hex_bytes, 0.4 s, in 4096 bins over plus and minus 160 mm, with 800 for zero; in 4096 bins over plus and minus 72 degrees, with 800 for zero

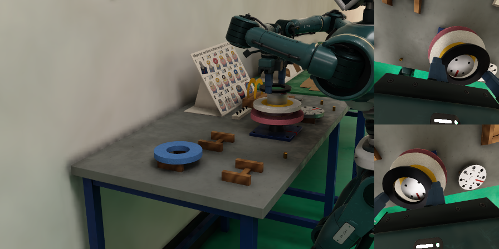R 355 435 1813, -1 100 1, 50 -1 86, 0. L 286 435 1699, -1 100 -1, 48 2 88, 0. Base. Camera 620, -1 31 95, 100 3 0

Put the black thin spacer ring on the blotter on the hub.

7B0818824800800800FFF7B080F827800800800FD5800800800
